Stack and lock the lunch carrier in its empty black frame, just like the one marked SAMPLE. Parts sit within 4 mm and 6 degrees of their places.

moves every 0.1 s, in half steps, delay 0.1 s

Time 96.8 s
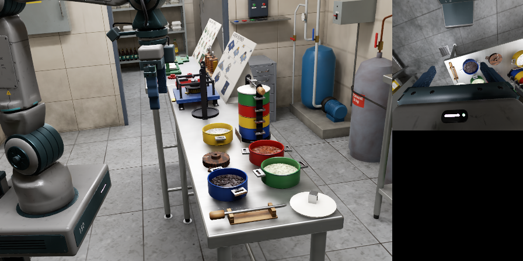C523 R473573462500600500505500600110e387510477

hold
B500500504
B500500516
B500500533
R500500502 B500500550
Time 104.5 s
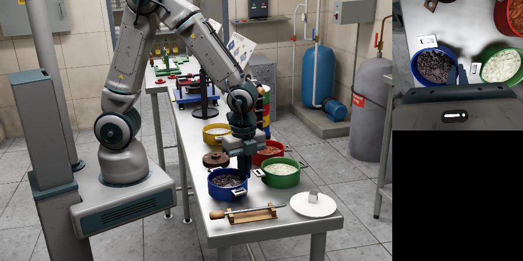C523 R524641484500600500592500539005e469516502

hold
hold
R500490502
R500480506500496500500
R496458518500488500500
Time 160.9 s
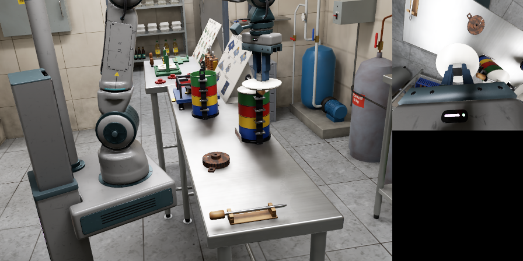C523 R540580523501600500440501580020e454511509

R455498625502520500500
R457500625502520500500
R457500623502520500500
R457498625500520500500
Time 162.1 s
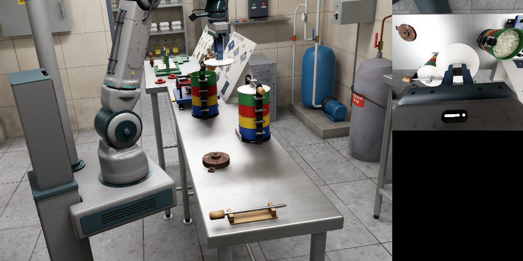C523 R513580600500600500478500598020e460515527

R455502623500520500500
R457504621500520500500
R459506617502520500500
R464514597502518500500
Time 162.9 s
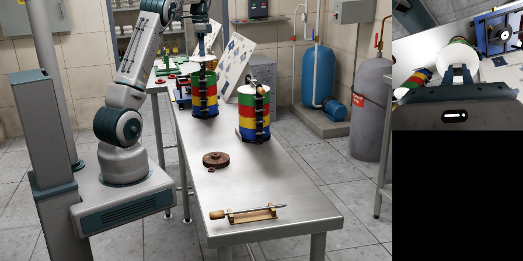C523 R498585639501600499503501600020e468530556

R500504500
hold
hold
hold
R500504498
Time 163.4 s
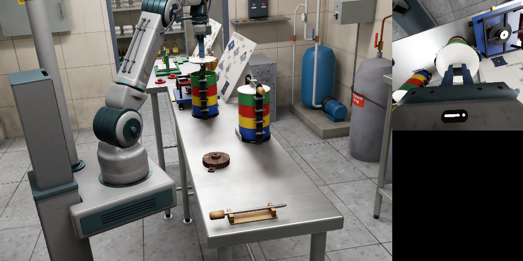C523 R498586640500600500504500600020e469530556

R500514498
R500528500
R500540500
R500546500500498502500
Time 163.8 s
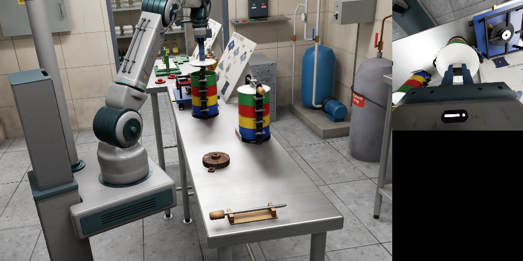C523 R498590640500600500504500600020e469530556

R500546498
R500536498500500500500
R498526500
R498514500
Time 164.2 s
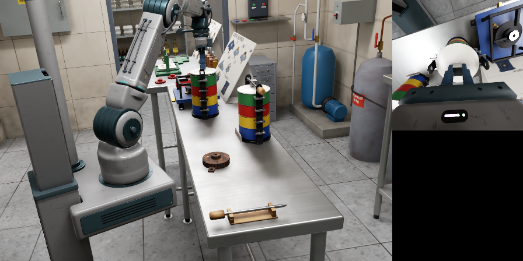C523 R498598639500600500503500600020e470531556

R500508500
hold
hold
R500500500500500500530
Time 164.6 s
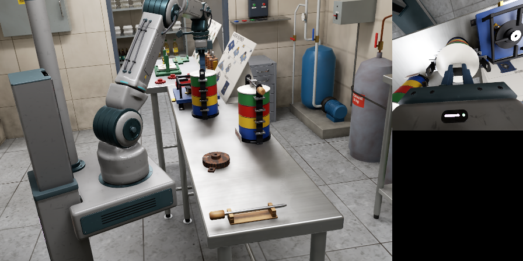C523 R498600640500600500503500600020e470531557

hold
hold
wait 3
R500490500
R500480498
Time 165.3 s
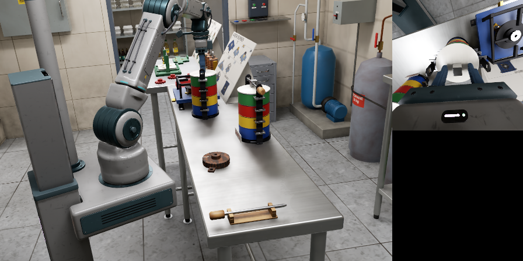C523 R498600640500600500503500600050e470531557

R500462498
R500448492
R503442476500498500500
R507446452
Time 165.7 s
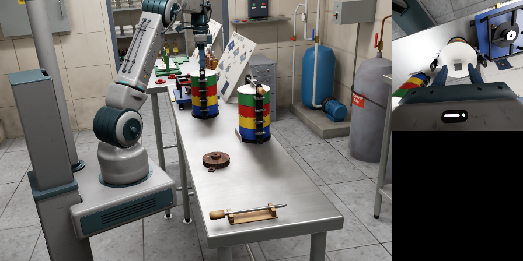C523 R498593639500600500503500600050e469530556

R512460424500498500500
R517476398500498500500
R519490381500496500500
R519496373
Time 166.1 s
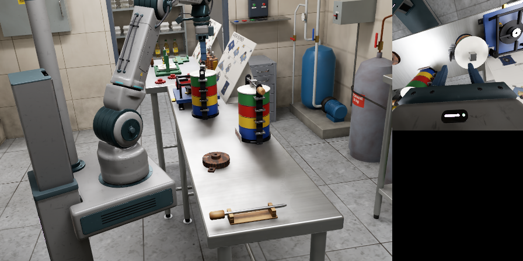C523 R500585625500600500501500600050e465522544

R519498371498496502500
R521498371
R521500371498498500500
R521500371500498500500
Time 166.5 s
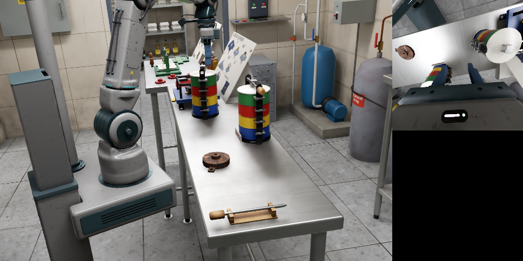C523 R505584598500600500499500600050e456514526

R519500371500496500500
R519500371498496500500
R517504374498496500500
R513510374
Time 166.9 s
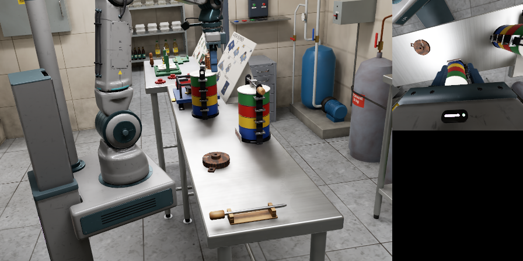C523 R509585572500600500497500600050e444510514

R507520376498498500500
R501530376498496500497
R495540378
R491546380
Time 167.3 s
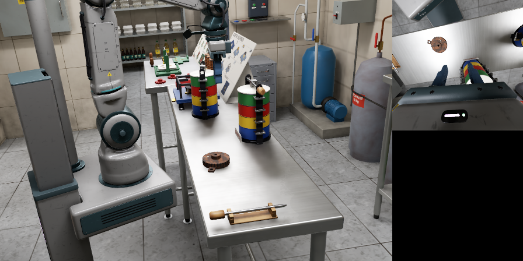C523 R510589546500600500494500600047e434510508

R489546380498498500500
R487548380498496500500
R487548380500496500500
R487548380500496500500
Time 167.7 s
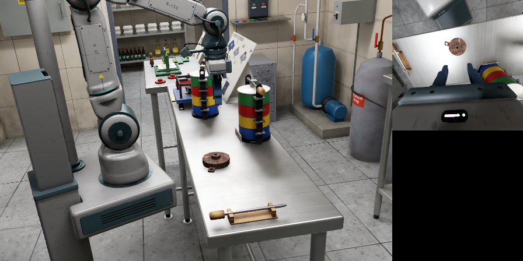C523 R508598521500600500492500600047e427510505

R489548380
R489548380498498500500
R489548380498496500500
R489548380
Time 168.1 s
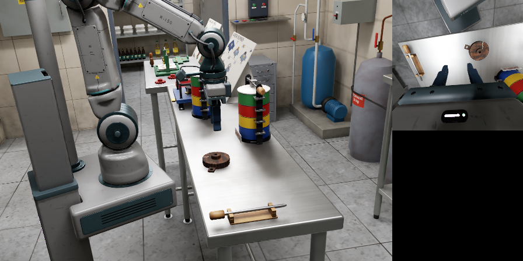C523 R506607500500600501490499600047e428510504

R489548380498498500500
R489548380498498500500
R489548378498496500500
R489546380
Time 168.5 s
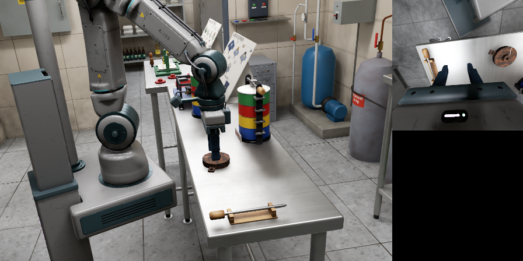C523 R503619472500600501488499599047e438510503

R491542390498498500500
R492536406498498498500
R494526432
R497518458498498500500
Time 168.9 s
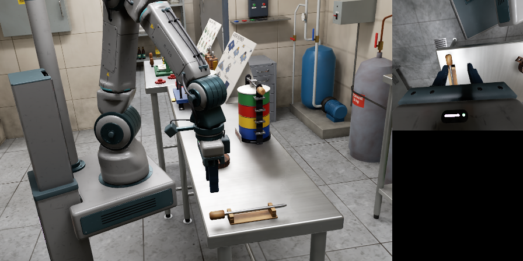C523 R501627450500600501485499599047e456512499

R502508480
hold
R500500500
hold
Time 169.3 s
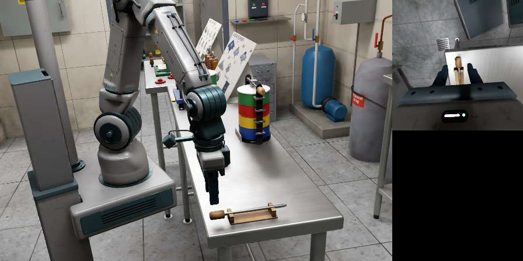C523 R501630444500600500485500599047e460514497

hold
hold
R502508500
R504518502
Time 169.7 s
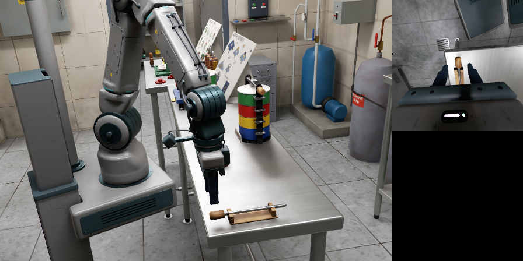C523 R501630444500600500485500599047e460514497

R508534502
R510544502
R508550502
R504550500
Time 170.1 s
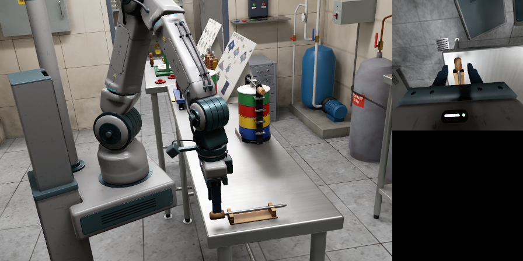C523 R502637445500600500485500599047e466516495

R502542500
R500530500
R500518500500502500500
R500510500
